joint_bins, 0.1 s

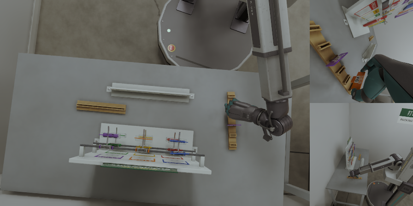R joints -33 70 134 -32 -104 92, 493 178 807, -47 -18 -86, 37 -93 -1, 28, tips 15 12 122, 14 77 123, 6 33 80, -8 30 72, -17 30 64. Torso joints 702. Base. Camera 714 -91 2066, -9 -3 -99, -34 94 0

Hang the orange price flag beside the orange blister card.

129 132 121 123 132 114 36 128 128 128 128 128 128 128 128 127 128 128 127 128 128 127 128 128 128 128
